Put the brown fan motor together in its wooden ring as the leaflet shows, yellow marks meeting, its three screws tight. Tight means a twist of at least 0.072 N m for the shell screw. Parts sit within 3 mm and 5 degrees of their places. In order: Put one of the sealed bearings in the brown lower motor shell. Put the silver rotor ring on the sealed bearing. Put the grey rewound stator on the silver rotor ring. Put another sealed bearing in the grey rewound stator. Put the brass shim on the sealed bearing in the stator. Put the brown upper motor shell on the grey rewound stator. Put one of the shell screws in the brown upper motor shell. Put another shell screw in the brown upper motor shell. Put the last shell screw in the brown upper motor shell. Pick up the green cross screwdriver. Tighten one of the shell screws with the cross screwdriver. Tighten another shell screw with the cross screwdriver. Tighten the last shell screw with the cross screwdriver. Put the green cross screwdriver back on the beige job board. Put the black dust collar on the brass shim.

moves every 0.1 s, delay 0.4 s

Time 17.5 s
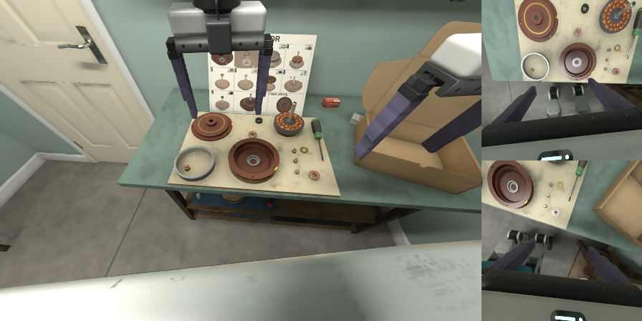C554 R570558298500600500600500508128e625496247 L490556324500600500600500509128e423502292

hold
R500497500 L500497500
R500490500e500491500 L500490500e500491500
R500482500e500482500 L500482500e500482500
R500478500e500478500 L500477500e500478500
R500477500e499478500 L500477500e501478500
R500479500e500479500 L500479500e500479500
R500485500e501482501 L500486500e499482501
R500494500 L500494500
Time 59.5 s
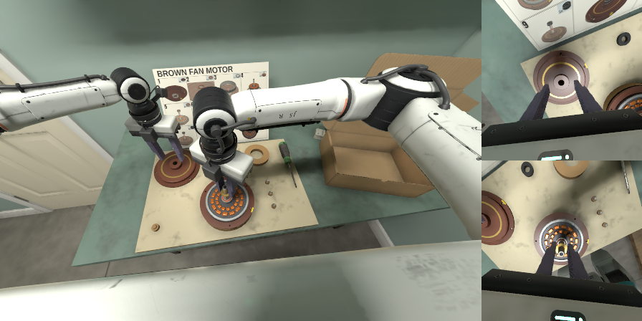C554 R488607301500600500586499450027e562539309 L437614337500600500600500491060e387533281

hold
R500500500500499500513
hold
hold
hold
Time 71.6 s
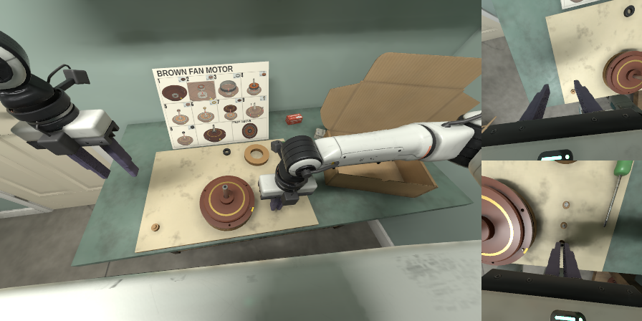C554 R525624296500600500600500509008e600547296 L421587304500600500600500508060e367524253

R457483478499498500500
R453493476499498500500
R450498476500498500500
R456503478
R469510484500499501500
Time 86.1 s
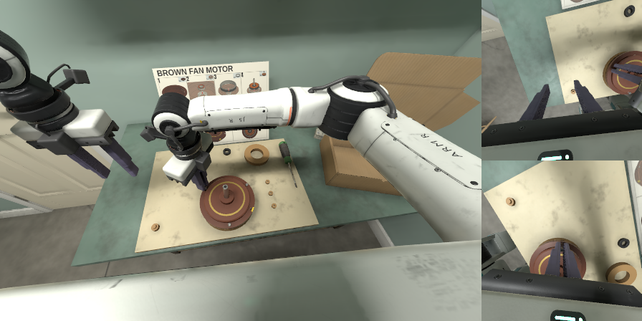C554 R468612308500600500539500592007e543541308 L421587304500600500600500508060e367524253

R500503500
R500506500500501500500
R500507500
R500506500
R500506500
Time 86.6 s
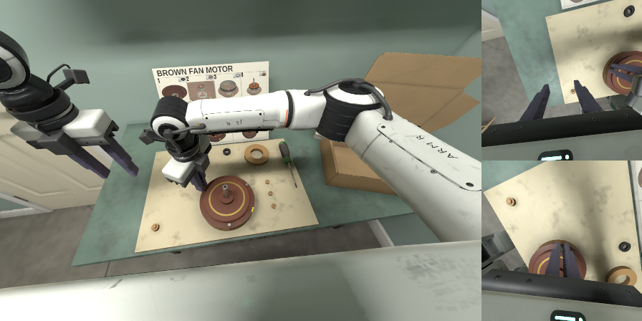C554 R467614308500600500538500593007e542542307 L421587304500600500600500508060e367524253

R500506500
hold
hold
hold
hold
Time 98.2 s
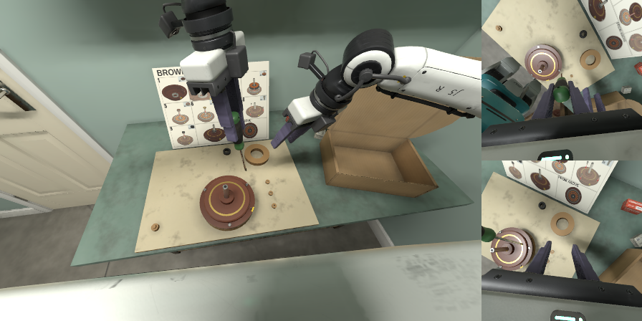C554 R535592333482597519593510536050e614533286 L498566317510599496538500593033e422498290

R513505500 L500513496499494499500
R502501500 L500504498500498500500
hold
L500500500
hold
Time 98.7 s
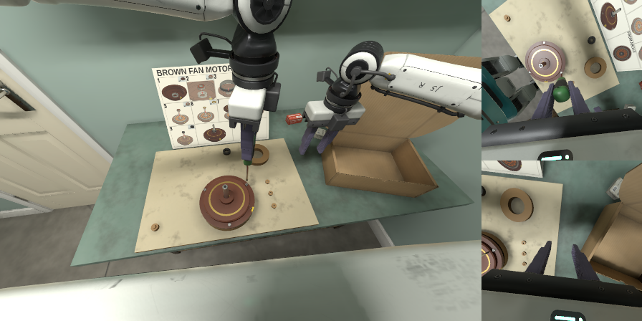C555 R556602334500600500600500509050e614534286 L502576312500600500521500598033e431497291

hold
hold
L500502499e503497499
L501505499
L500506499
L500506499
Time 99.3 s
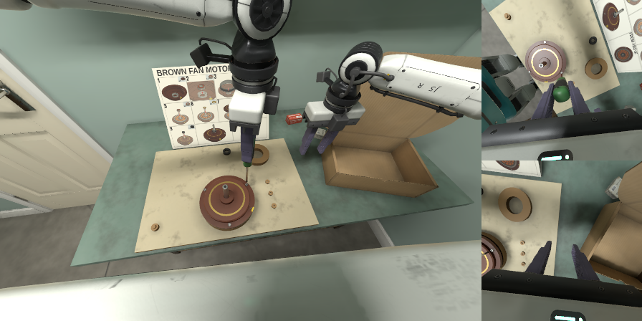C554 R556602334500600500600500509050e614534286 L502576312500600500521500598033e431497291

L500505500
L500505500
L500503500
hold
hold
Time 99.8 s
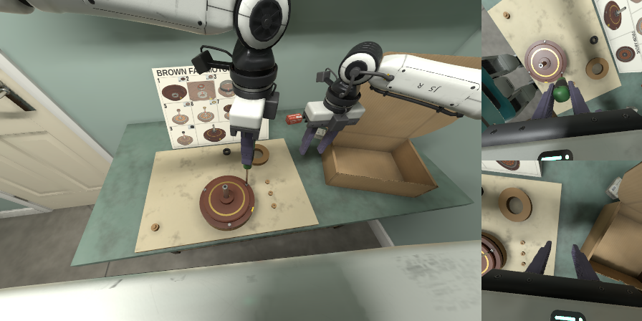C555 R556602334500600500600500509050e614534286 L502579312500600500521500598033e432497291

L500502500499516500500
L500502500499532500500
L500502500500537500500
L500502500500538500500e498508504
L500502500499539500500
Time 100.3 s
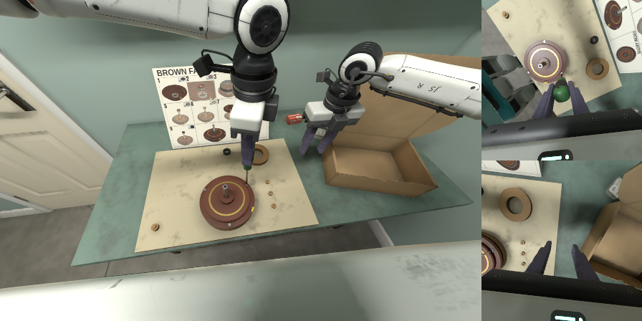C554 R556602334500600500600500509050e614534286 L502579312500600500531500595033e431498291

L499502500499539500500
L499502500500538500500
L499501500500538500500e498507502
L500501500499538500500
L500501500499538500500
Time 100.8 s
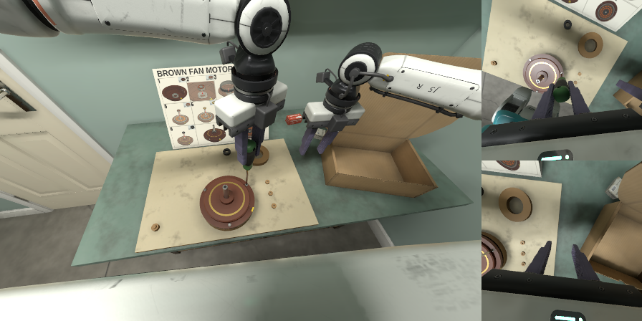C554 R556602334500600500600500509050e614534286 L502580312500600500586500551033e430504294

L500501500500538500500
L500501500500540500500e499506502
L500501500500546500500
L500501500500552500500
L500501500499555500500e500510503
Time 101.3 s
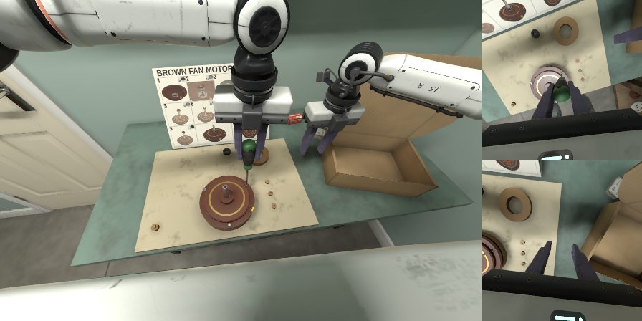C554 R556602334500600500600500509050e614534286 L502580312500600500598500481033e429508295

L500501501499555500500
L500501500500555500500e500507502
L500501500500555500500
L500501500500556500500
L500501500500556500500e499506501
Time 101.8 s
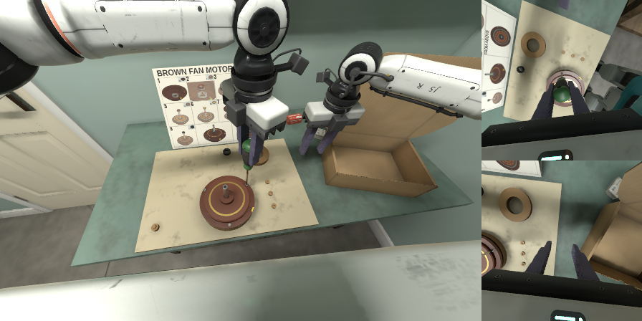C554 R556602334500600500600500509050e614534286 L503580312500600500539500408033e429513297

L500501500500555500500
L500501500500555500500
L500501500500556500500
L500500500500556500500e500505501
L500500500500555500500
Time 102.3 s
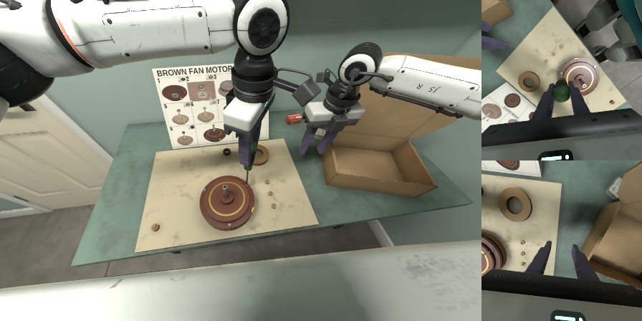C554 R556602334500600500600500509050e614534286 L503580312500600500447500415033e429516297

L500500500500555500500
L500500499500555500500e499503500
L500500500500556500500
L500500500499556500500
L499500500499551500500
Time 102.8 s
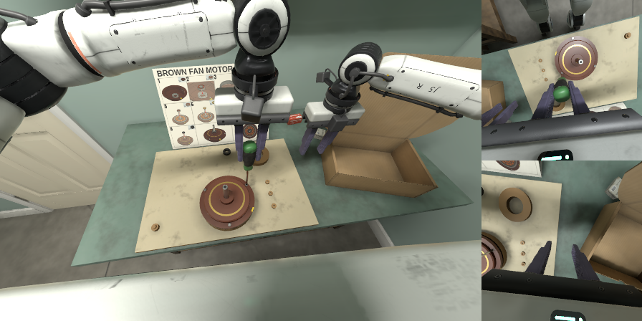C554 R556602334500600500600500509050e614534286 L503580312500600500400500505033e429520298

L499500500500531499500e498501500
L500500500500511500500
hold
hold
L500497500500493500500
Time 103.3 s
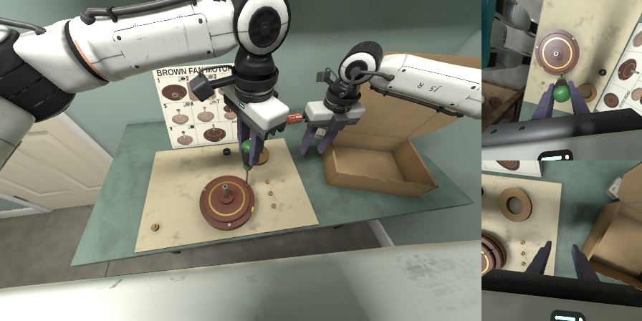C555 R556601334500600500600500509050e614534286 L502580312500600500451500587033e429522298

L499494500500484500500
L500495500500467500500
L500499500500451500500e499494499
L500500500500445500500
L500499500500444500500
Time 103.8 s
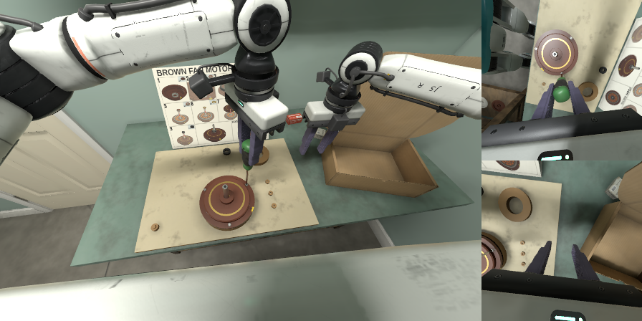C554 R556601334500600500600500509050e614534286 L502579312499600500443500582033e430521298

L500500500500443500500e499494499
L500500501501443500500
L500500500500444501500
L500500500500444501500e500491498
L500500500500443500500
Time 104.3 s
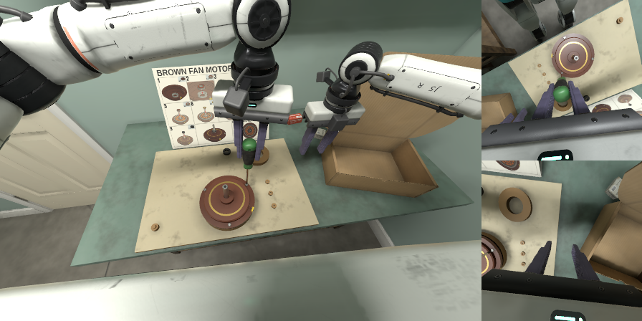C555 R556602334500600500600500509050e614534286 L503578312500600499400500495033e429519298

L500499500500443500500
L499499500500443500500e500492498
L500500500500444500500
L500500500500444500500
L500500500500443500500e501488497
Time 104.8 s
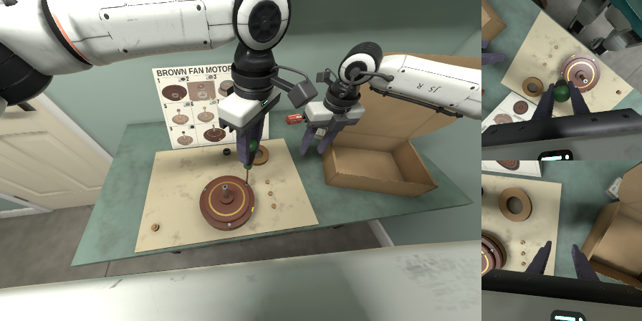C554 R556602334500600500600500509050e614534286 L502578312500600500458500409033e429515297

L500500500500443500500
L500499500500443500500
L500499499500443500500
L499500500500444500500e502488496
L500500499500444500500
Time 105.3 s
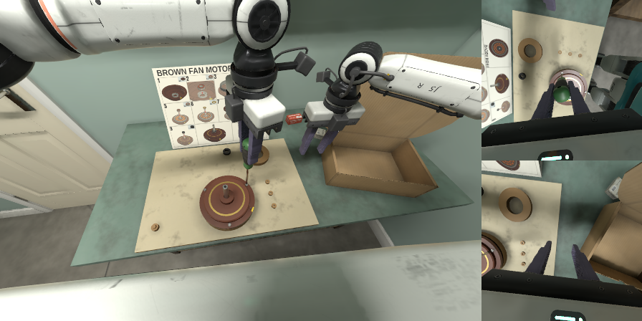C555 R556602334500600500600500509050e614534286 L502579312500600500552500415033e429511296

L500499500500443500500
L500500500500443500500e502488496
L500500500500447500500
L500503500500468500500
L500505500
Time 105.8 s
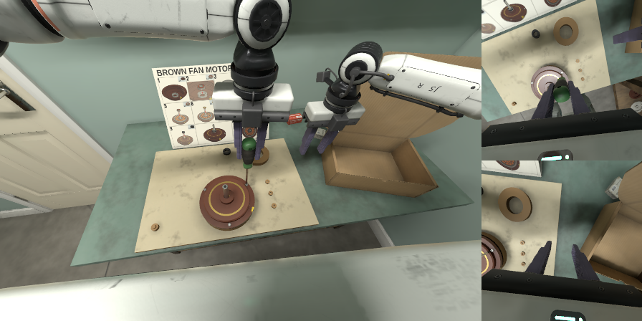C554 R556602334500600500600500509050e614534286 L502578312500600500600500507033e430505294

L500505500
L500504499500503500500
L500503499500509500500
L499503500500516500500
L499503500499527500500e499505502
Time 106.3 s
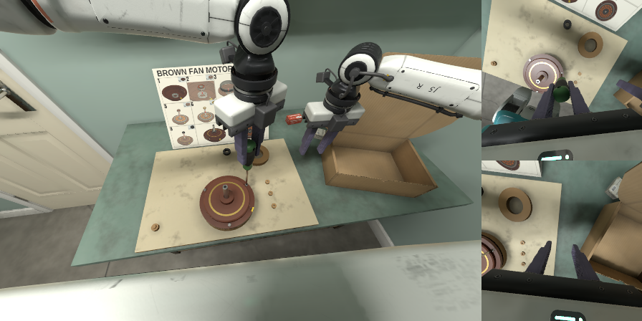C555 R556602334500600500600500509050e614534286 L502580312500600500578500563033e431502293

L499503500499538500500
L500503500500548500500
L500503500500555500500e499512504
L500503500499558500500
L500503500499559500500
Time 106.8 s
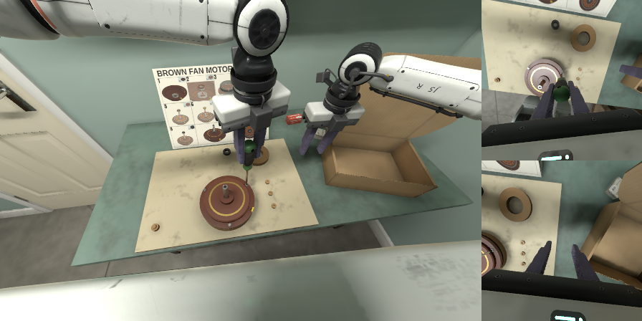C554 R556602334500600500600500509050e614534286 L502580312500600500594500535033e430503294

L500503500499559500500e499510503
L500503500500559500500
L500503500500559500500
L500503500499559500500
L500503500499559500500e499509502
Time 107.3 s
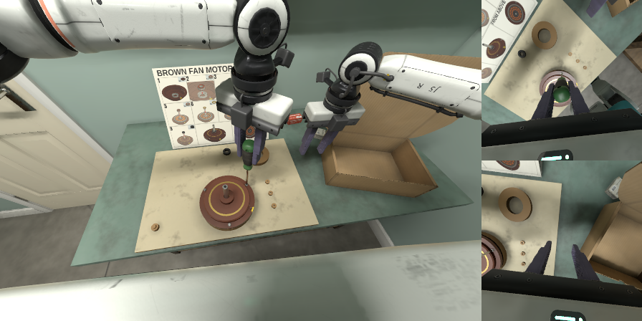C554 R556602334500600500600500509050e614534286 L503580312500600500569500428033e429510296

L500502500500559500500
L500502500500559500500
L500502500500559500500e499509502
L500502500500559500500
L500502500500559500500e499507501
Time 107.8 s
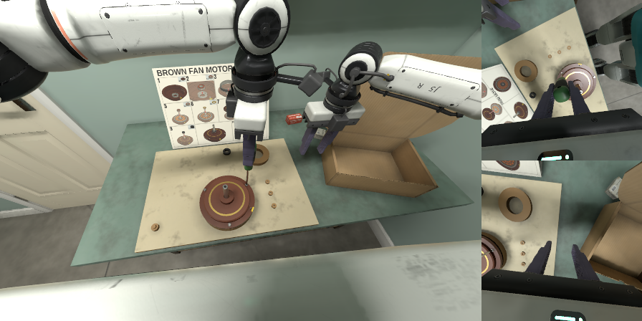C554 R556602334500600500600500509050e614534286 L503580312500600500476500403033e429514297

L499502500499559500500
L499502500499559500500e499506501
L499502500500558500500
L500502499500558500500
L500502500499559500500e501507501
